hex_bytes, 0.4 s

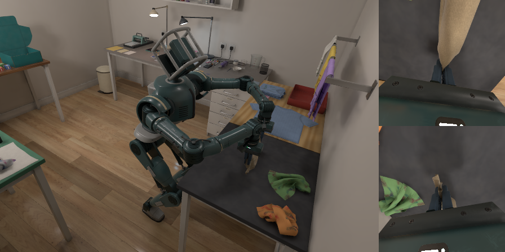R 338 747 802, 7 100 -2, -86 7 51, 5. L 449 747 993, 5 100 -5, -86 7 51, 4. Base. Camera 1592, 4 57 82, 100 -6 0

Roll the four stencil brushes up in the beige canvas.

61D7D280385B8147FDFFF61E7C47F08557FE800FF6800800800
